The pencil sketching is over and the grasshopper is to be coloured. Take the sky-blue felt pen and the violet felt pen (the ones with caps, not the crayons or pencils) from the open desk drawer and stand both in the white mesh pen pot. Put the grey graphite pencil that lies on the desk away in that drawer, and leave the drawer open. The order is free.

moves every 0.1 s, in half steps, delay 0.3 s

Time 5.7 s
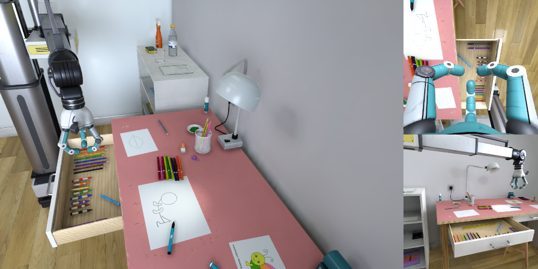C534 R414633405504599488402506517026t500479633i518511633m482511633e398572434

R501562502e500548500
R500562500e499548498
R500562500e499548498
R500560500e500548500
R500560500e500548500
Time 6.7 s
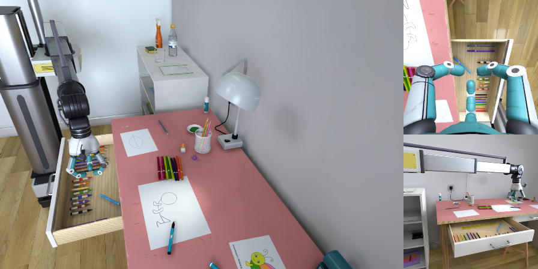C534 R414658405504599487402507517026t500479633i518511633m482511633e398597434

R498560501e500548500
R500560500e500548500
R500560500e500548500
R500560500e500548500
R500560500e500548500
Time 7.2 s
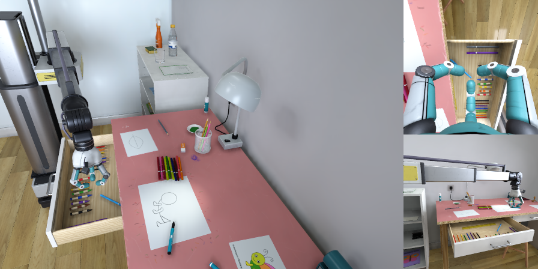C534 R414671405504599487402506517026t500479633i518511633m482511633e398610434

R500560500e500548500
R500558500e500548500
R501554502e499548503
R501546502e499546503
R500534500e499534503
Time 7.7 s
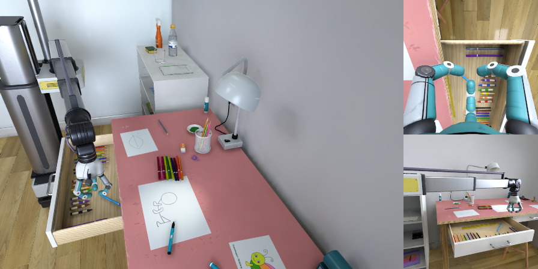C534 R414683405504599487402507517026t500479633i518511633m482511633e398622434

R500520500e500522500
R500510500e499510498
hold
R500500500
hold
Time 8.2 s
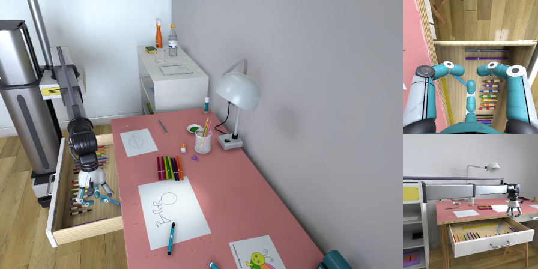C534 R414691405505599487402507517026t500479633i518511633m482511633e398630435

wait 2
R500506500e499506498
R500520500e499520498
R500538500e499536498
R500554500e499546498
R500564500e501550496
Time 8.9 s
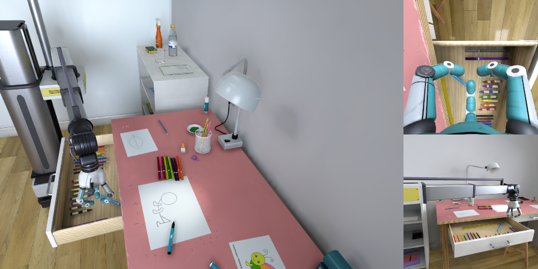C534 R414693405505599487402507517026t500479633i518511633m482511633e398632435

R500562500e501548496
R500560500e499548498
R500560500e500548500
R500560500e500548500
R500556500e500548500
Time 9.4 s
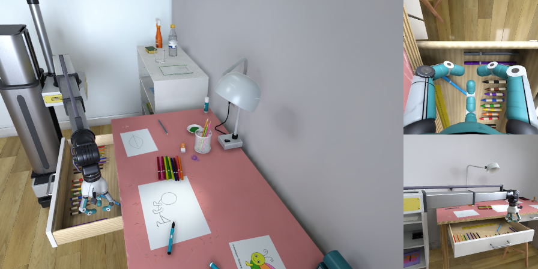C534 R414705405504599487402507517026t500479633i518511633m482511633e398644434

R500548500e499548503
R500530500e499532503
hold
hold
hold
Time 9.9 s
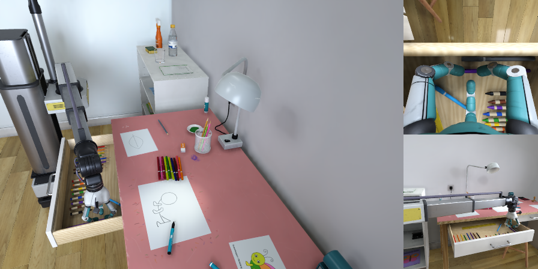C534 R414717405505599487402507517026t500479633i518511633m482511633e398656435

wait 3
R498502501
hold
R500504500
R500506500
R500508500
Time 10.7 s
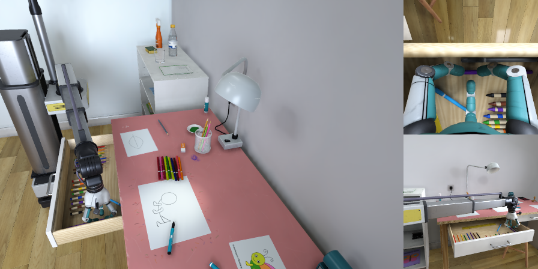C534 R414717405505599487402507517026t500479633i518511633m482511633e398656435

R500508500
R500508500
R501510502
R501510502
R500510500
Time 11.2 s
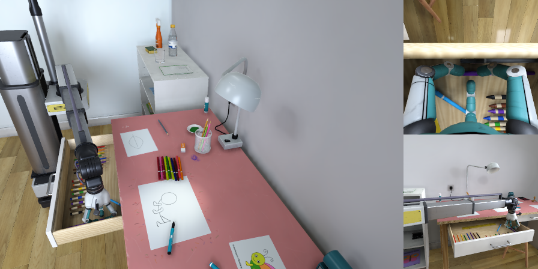C534 R414718405505599487402507517026t500479633i518511633m482511633e398657435

R500510500
R500510500
R500510500
R499498498e500498500
Rm497501503
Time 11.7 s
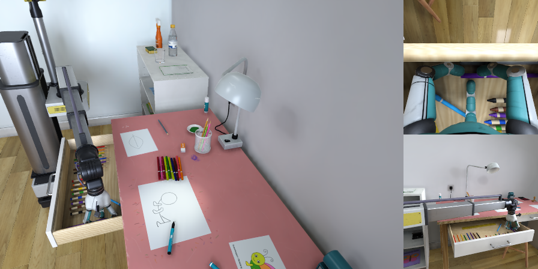C534 R414721406505599487402507517026t500479633i518511633m483510632e398660435

hold
Rm498501502
hold
Rt500503500i498498500m502499501
Rt500506500i496497500m504498501
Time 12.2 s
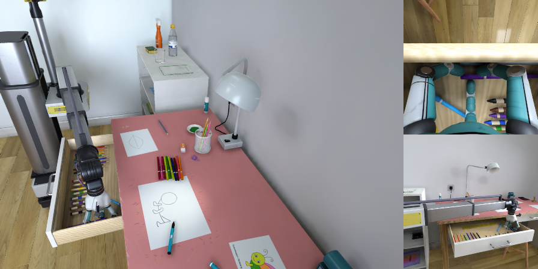C534 R414721405505599487402507517026t500479633i518511633m482510632e398660435

Rm504498500
Rt500505500i495497500m504498500
Rt500504500i495498500m504497500
Rt500504500i495498500m504498500
Rt500504500i495497500m501500500
Rt500505499i495497499m500500499
Rt500505499i494497499
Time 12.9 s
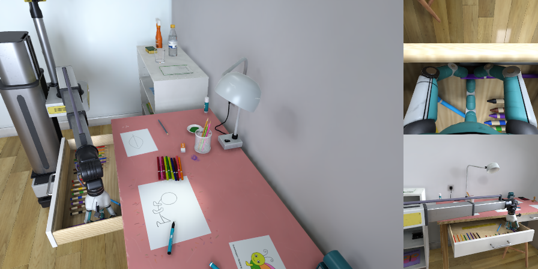C534 R414721405505599487402507517012t500486633i512507633m487507633e398660435

Rt500500499i494497499
Rt500500499i498500499
Rt500502498i497499497m504498498
Rt500504498i496499496m506497497
hold
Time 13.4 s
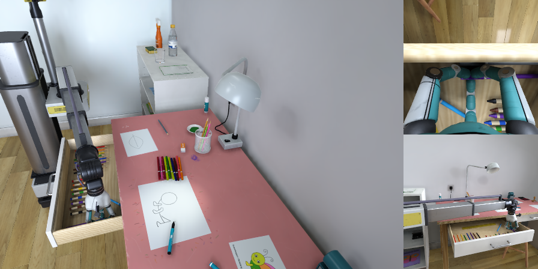C534 R414721405505599487402507517007t500490633i507503634m486508633e398660435

hold
hold
hold
hold
hold
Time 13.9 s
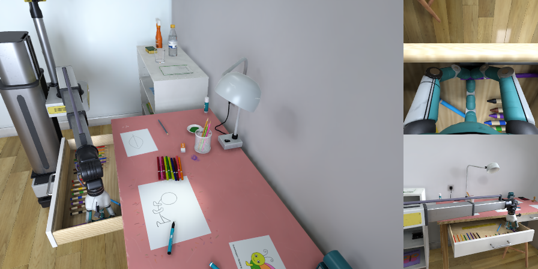C534 R414721405505599487402507517006t500491632i507503632m486508633e398660435

hold
hold
R500492500e500492500
R501480502e500480500
R501464502e500466500
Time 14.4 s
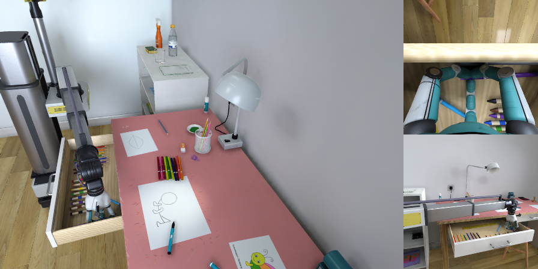C534 R414721405505599487402507517006t500491632i508503632m486508633e398660435

R500452500e501456502
R500442500e501452502
R500436500e499452504
R500440500e499452503
R500438500e500452500
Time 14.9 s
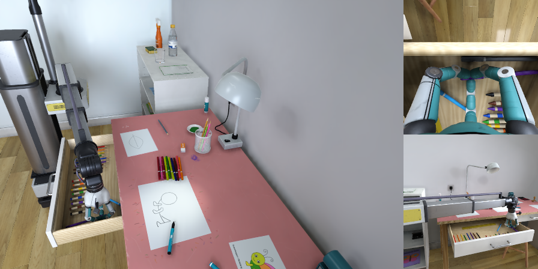C534 R414713406505599487402507517006t500491632i508503632m487508633e398651435

R500438500t500503498i495499497m506496497e500452500
R500438500i494498496m507496496e500452500
R500438500t500504497i493498495e500452500
R500438500t500505497m508495495e500452500
R500440500e500452500
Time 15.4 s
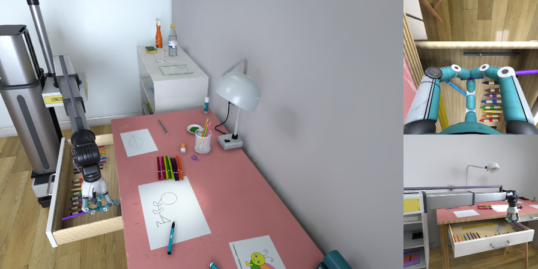C534 R414701406505599486402507517006t500491632i508502632m487508633e398639435

R500438500e500452500
R500438500e500452500
R500444500e500452500
R500454500e503454495
R500472500e501470497
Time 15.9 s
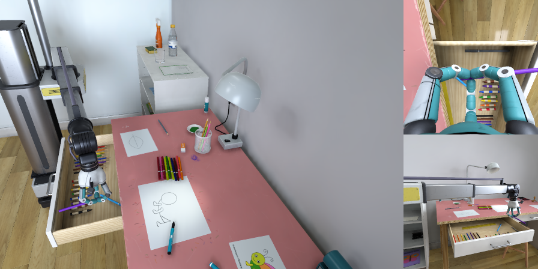C534 R414688405505599486402507517005t500491632i508502632m487508632e398626435

R500490500
hold
hold
hold
hold
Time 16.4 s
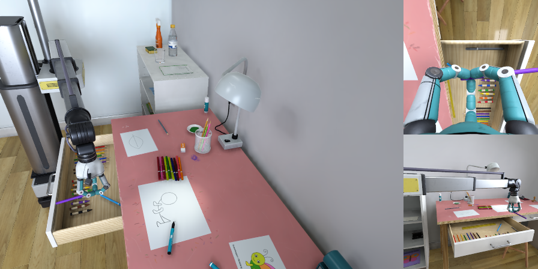C534 R414681405505599487402507517005t500491632i508502632m487508632e398620435

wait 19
Ri492499495m507494496
hold
hold
hold
hold
hold
